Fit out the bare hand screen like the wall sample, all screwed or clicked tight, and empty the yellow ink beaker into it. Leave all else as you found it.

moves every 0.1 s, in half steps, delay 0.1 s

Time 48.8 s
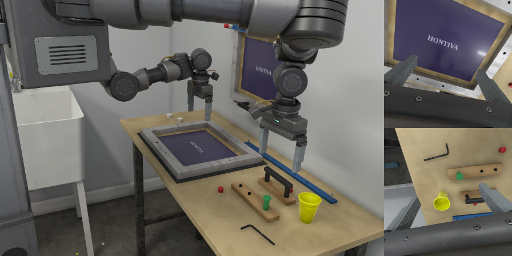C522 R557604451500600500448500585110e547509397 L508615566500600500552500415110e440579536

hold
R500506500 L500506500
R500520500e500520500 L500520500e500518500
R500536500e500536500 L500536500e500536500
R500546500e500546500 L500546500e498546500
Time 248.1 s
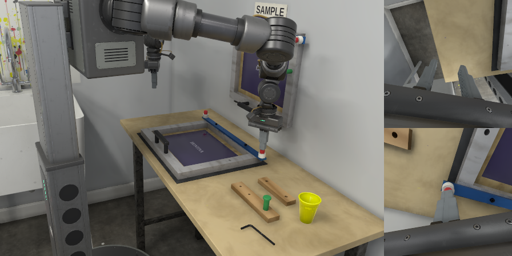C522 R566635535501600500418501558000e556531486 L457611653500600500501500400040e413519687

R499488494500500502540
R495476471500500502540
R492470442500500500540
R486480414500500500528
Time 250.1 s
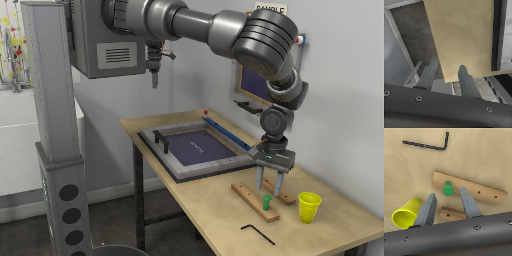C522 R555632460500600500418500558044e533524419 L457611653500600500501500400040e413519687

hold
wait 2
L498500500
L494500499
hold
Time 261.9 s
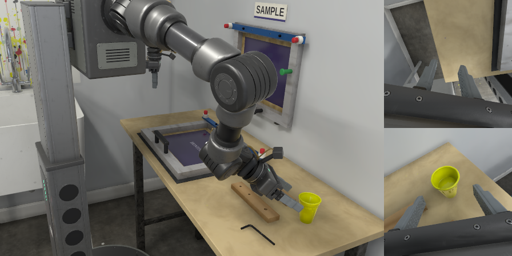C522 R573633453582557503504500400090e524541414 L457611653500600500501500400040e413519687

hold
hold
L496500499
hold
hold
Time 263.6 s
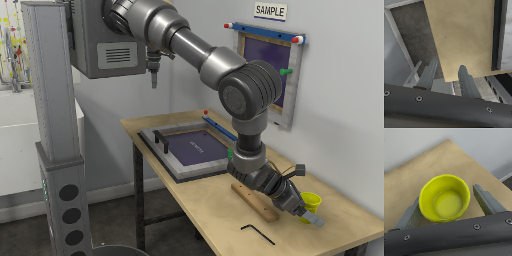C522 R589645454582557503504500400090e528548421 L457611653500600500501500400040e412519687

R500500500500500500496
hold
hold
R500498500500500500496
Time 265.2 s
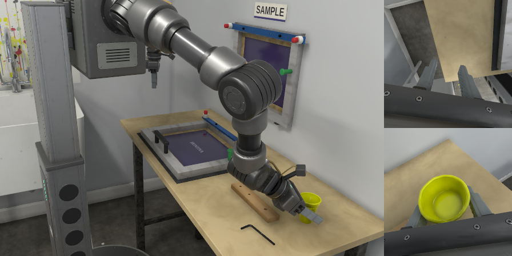C522 R589645454582558503504500400062e528548421 L456611653500600500501500400040e412519687

hold
R500500500500500500496
hold
R500500500500500500496
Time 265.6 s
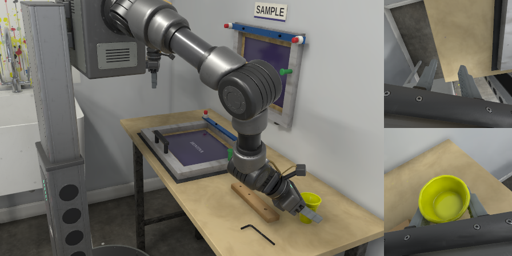C522 R589645454582558503504500400054e528548421 L456611653500600500501500400040e412519687

hold
R500500500500500500496
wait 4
R500492500
R498480502
R495454505
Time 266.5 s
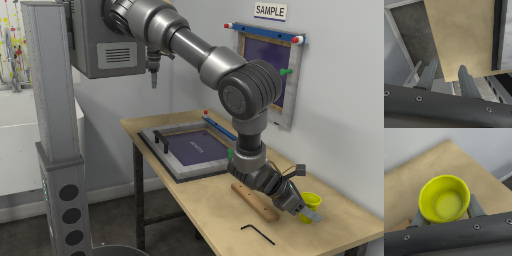C522 R589645454582558503504500400050e528547421 L456611653500600500501500400040e412519687

R489432514
R476426532500496498500
R465434549500488498500
R456450566500478500500 L500500500
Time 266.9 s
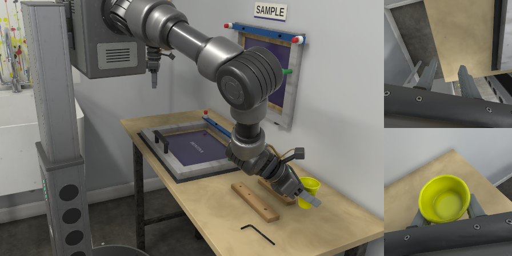C522 R587633458582557504505500400050e526540416 L456611653500600500501500400040e412519687

R450466577500472500500
R446482580502470500500e507508509
R441492581502472500500
R441498583500472498500
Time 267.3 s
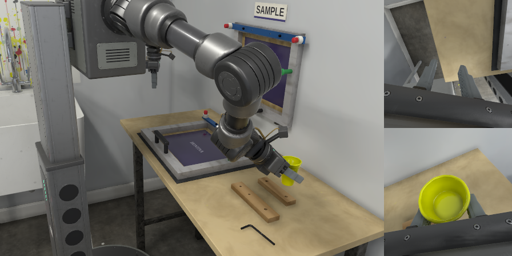C522 R576625473579558519523500403050e526538414 L456611653500600500501500400040e413519687

R441500583500474500500
R441500583500474500500
R441500583500474500500
R439500581502474500500e510540536
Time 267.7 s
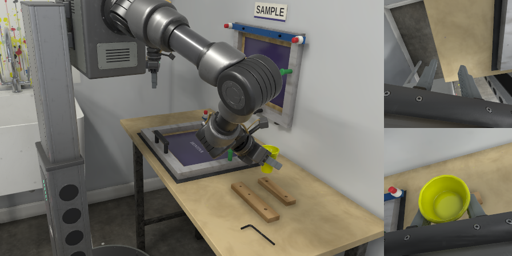C522 R564624491574558534542500409050e528546419 L456611653500600500501500400040e413519687

R439500581502476500500e512540539
R441500581500476500500e509542540
R442500579500474500500e505540539
R439500581500474500500e507540540
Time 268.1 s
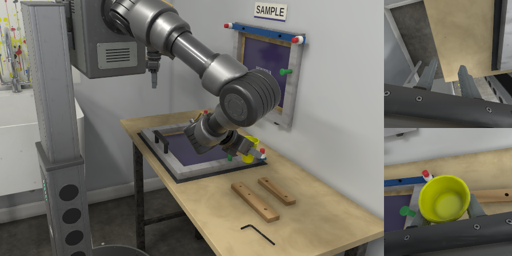C522 R551624509567558547558500418050e530555427 L457611653500600500501500400040e413519687

R437500581500474500500e507540544
R439500581500474500500e506538548
R439500581500474500500e506536550
R439500581500476500500e505536552
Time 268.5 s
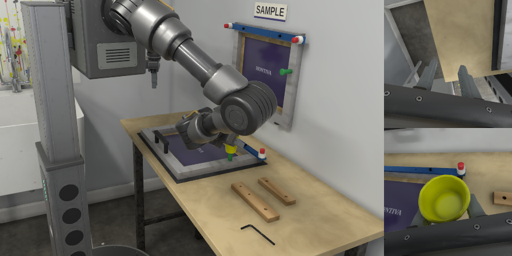C522 R538624526557557559572500431050e532563437 L456611653500600500501500400040e413519687

R437498581502476500500e507532554
R437500581502474500500e511524557
R438502577500472500500e514516559
R438508579500468500500
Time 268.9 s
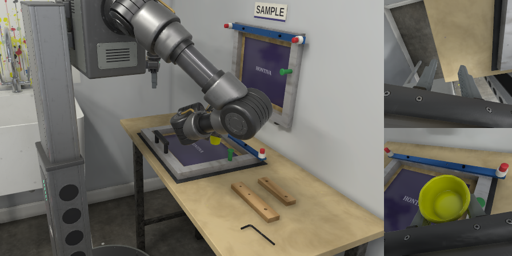C522 R525624544545557569584500445050e533570449 L456611653500600500501500400040e413519687

R438516577500468500500
R443530569500476502500
R453540559500486502500
R469540537500492500500e492522547
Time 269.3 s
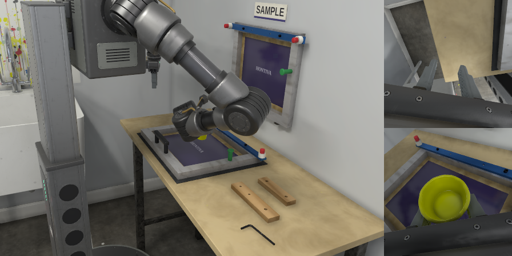C522 R512628560529557577593500464050e535574462 L457611653500600500501500400040e413519687

R485534516
R497522504
hold
hold
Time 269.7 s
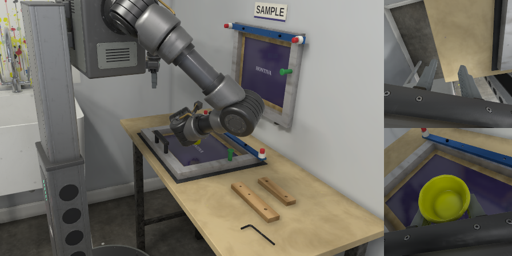C522 R508636566527557578595500468050e534577469 L456611653500600500501500400040e413519687

hold
R497500504506510511500
R495504505512518524500
R493506505514520527500
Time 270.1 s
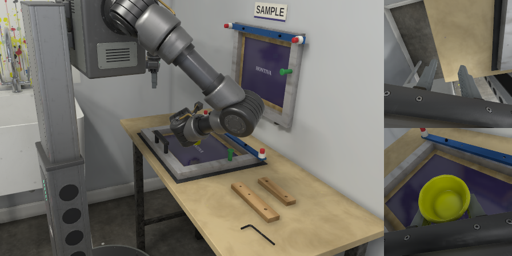C522 R508636566527557578594504465050e533578469 L457611653500600500501500400040e413519687

R495504505514520527500
R497502508516520527500
R497504508515520529500
R497504508515520529500
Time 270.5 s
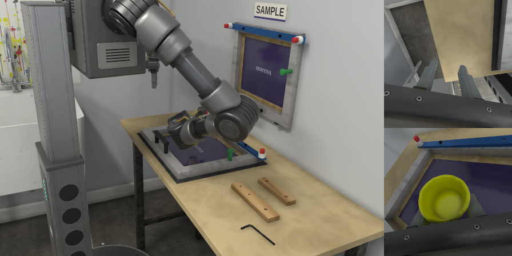C522 R507637567528554580584527453050e530581468 L456611653500600500501500400040e413519687

R497502506513520529500
R497500506515520529500e492510501
R499502504516518527500
R499504504514518527500
